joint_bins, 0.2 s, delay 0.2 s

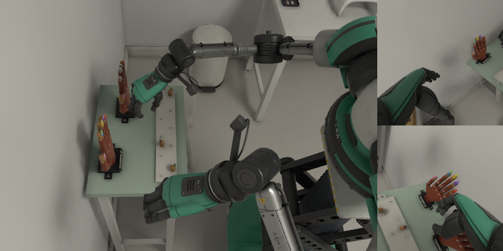R joints 51 34 -39 92 47 -72 0, 596 -156 178, 7 -8 -99, 84 54 2, 29, tips 15 25 125, 23 69 125, 6 69 125, -10 40 64, -22 39 58. L joints 72 55 -39 119 62 -101 47, 477 218 375, 0 0 -100, -100 0 0, 96, tips 15 12 123, 21 -106 124, 4 -106 125, -13 -107 122, -28 -104 102. Torso joints 292. Base. Camera 494 484 1023, -3 -58 -82, -100 -5 7

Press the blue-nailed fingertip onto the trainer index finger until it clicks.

115 126 121 138 123 135 130 76 128 128 128 128 128 128 128 128 128 128 128 128 128 128 128 128 128 128 128 128 128 128 255 128 128 128 128 128 128 128 128 128 128 128 128 128 128 128 128 128 128 128
